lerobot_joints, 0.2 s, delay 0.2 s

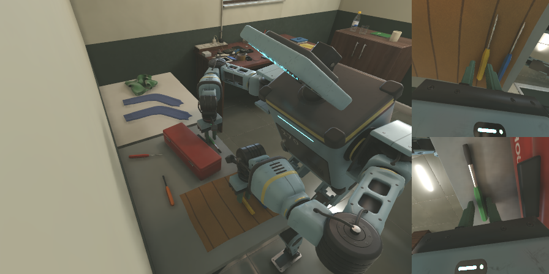R joints 114 80 -91 139 87 -88 -31, 331 -329 20, -6 -1 -100, 100 -1 -6, 28. L joints 123 23 -94 118 89 -86 4, 397 47 43, 1 0 -100, -100 1 -1, 25. Torso joints 352. Base. Camera 730 408 719, -35 -69 -64, -89 46 -1
{"right_j1.pos": 114.4, "right_j2.pos": 79.9, "right_j3.pos": -91.0, "right_j4.pos": 138.6, "right_j5.pos": 86.5, "right_j6.pos": -88.3, "right_j7.pos": -31.0, "right_grip.pos": 25, "left_j1.pos": 122.5, "left_j2.pos": 23.1, "left_j3.pos": -93.9, "left_j4.pos": 117.9, "left_j5.pos": 89.4, "left_j6.pos": -86.3, "left_j7.pos": 3.9, "left_grip.pos": 22, "t1.pos": 352.1, "forward.pos": 0.0, "left.pos": 0.0, "turn_left.pos": 0.0}

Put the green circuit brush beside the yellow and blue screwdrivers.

{"right_j1.pos": 112.9, "right_j2.pos": 79.9, "right_j3.pos": -91.9, "right_j4.pos": 138.7, "right_j5.pos": 84.2, "right_j6.pos": -86.8, "right_j7.pos": -30.7, "right_grip.pos": 9, "left_j1.pos": 121.6, "left_j2.pos": 19.7, "left_j3.pos": -91.0, "left_j4.pos": 104.6, "left_j5.pos": 87.9, "left_j6.pos": -80.6, "left_j7.pos": -8.0, "left_grip.pos": 22, "t1.pos": 354.0, "forward.pos": 0.1, "left.pos": 0.0, "turn_left.pos": 0.0}
